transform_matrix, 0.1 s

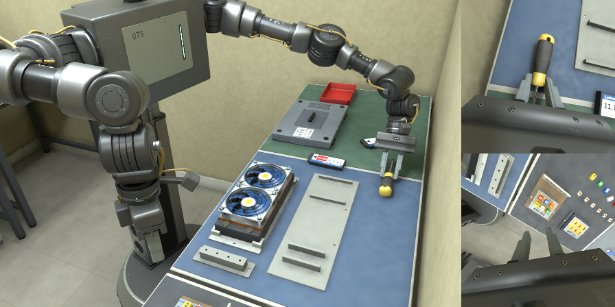R 558 -374 212, 2 0 -100, 91 -42 2, 31. L 681 356 14, 18 -54 -82, -95 -31 0, 27. Base. Camera 1023 -608 717, -61 58 -54, 72 69 -7
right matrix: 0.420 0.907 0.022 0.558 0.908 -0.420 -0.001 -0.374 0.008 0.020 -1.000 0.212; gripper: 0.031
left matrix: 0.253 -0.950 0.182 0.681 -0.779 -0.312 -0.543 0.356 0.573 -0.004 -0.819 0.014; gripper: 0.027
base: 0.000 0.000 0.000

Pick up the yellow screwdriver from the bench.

right matrix: 0.420 0.907 0.022 0.558 0.908 -0.420 -0.001 -0.375 0.008 0.020 -1.000 0.212
left matrix: 0.254 -0.950 0.183 0.681 -0.780 -0.313 -0.543 0.357 0.573 -0.005 -0.820 0.014; gripper: 0.000
